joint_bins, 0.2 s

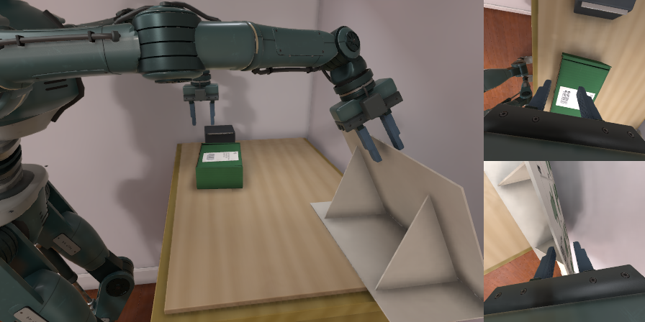R joints 95 22 -102 41 -105 67 -55, 730 -304 1031, 45 -27 -85, 86 -12 50, 35. L joints 109 49 -121 103 98 -71 -53, 463 244 960, 2 -1 -100, 98 -22 2, 50. Torso joints 422. Base. Camera 321 -760 1237, 24 89 -39, 96 -27 0

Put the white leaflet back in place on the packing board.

128 128 128 128 128 128 128 0 128 128 128 128 128 128 128 116 128 128 128 128
